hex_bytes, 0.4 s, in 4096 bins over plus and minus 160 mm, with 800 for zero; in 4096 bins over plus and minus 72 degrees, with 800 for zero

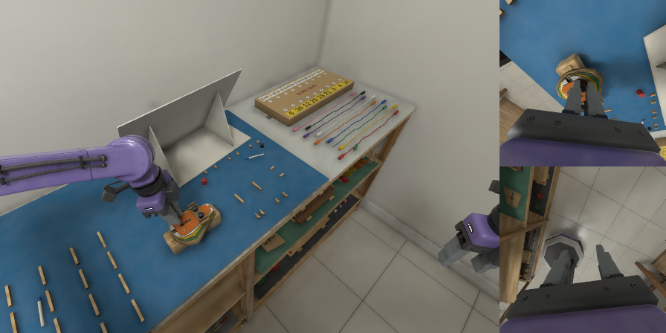R 419 477 201, 0 100 0, 97 0 -23, 50. L -187 525 332, 17 98 0, -3 0 100, 13. Base. Camera 623, 0 72 69, 100 0 0

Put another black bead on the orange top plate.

800800800800800800790800800804800800800B47800800800
